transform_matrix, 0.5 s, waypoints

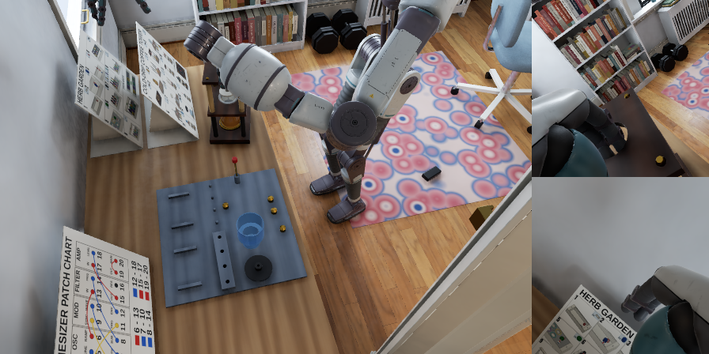R 817 -219 462, 0 0 -100, 100 0 0, 119, tips 21 -14 152, 30 130 154, 6 130 155. L 581 -10 300, -4 -3 -100, 40 91 -5, 52, tips 21 -23 153, 33 -96 155, 10 -94 154. Base. Camera 881 1011 1162, -24 -55 -80, -91 41 -1
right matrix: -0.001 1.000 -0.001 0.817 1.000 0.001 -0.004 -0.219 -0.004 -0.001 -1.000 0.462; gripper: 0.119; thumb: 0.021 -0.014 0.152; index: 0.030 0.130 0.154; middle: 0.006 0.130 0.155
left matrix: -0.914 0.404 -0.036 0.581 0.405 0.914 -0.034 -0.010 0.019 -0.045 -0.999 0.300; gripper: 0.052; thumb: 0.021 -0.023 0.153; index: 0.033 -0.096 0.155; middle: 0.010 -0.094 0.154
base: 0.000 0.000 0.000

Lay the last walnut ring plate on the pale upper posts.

right matrix: -0.001 1.000 0.000 0.817 1.000 0.001 -0.004 -0.220 -0.004 0.000 -1.000 0.462
left matrix: -0.914 0.404 -0.033 0.581 0.405 0.914 -0.032 -0.010 0.018 -0.043 -0.999 0.292; gripper: 0.037; thumb: 0.022 -0.037 0.151; index: 0.034 -0.090 0.154; middle: 0.008 -0.086 0.153
